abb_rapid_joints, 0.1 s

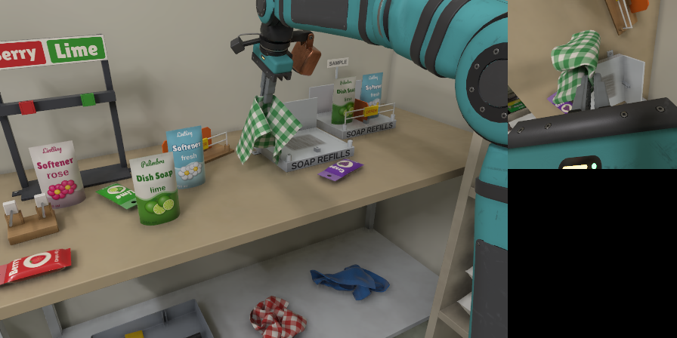R joints -1 5 84 0 71 86, 785 11 211, 32 1 -95, 94 8 32, 7. Base. Camera -64 383 457, 84 -33 -43, -38 -93 -2
MoveAbsJ [-0.8,5.4,84.3,0.2,71.2,86.3], vmax, fine, tool0;
g_MoveTo 7.3;
Set_base [0.0,0.0,0.0];

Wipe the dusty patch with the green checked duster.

MoveAbsJ [1.0,8.7,82.2,0.1,69.3,84.7], vmax, fine, tool0;
g_MoveTo 0.3;
Set_base [-0.1,0.1,0.0];
